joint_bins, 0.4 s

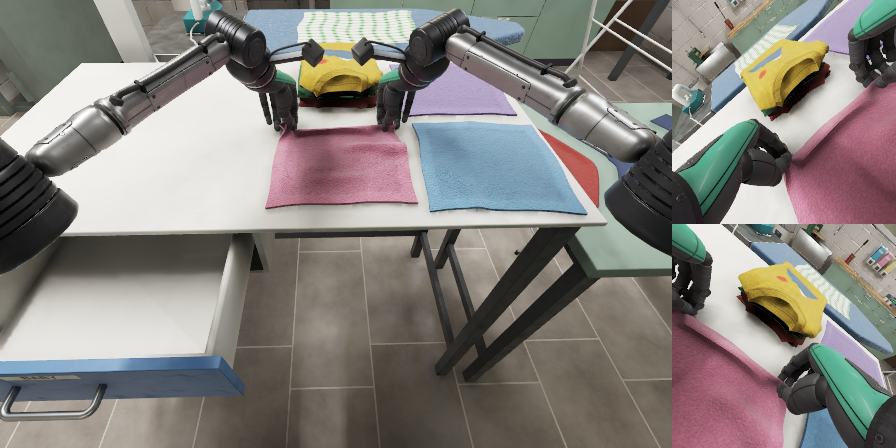R joints 86 20 -75 55 63 -60 29, 711 -100 915, -5 7 -100, 99 14 -4, 0, tips 15 45 121, 18 61 126, 3 58 125, -13 53 122, -27 55 110. L joints 82 20 -68 57 56 -63 29, 705 92 916, -5 -7 -100, -99 14 4, 0, tips 20 -53 118, 19 -59 126, 4 -53 124, -13 -51 122, -27 -53 110. Torso joints 236. Base. Head 0 42. Camera 140 0 1283, 65 0 -76, 0 -100 0

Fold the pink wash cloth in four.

128 136 128 144 123 128 136 0 128 128 128 128 128 128 128 128 128 128 128 128 128 128 128 128 135 128 143 122 127 137 0 128 128 128 128 128 128 128 128 128 128 129 128 128 128 128 128 128 128 128 128 128
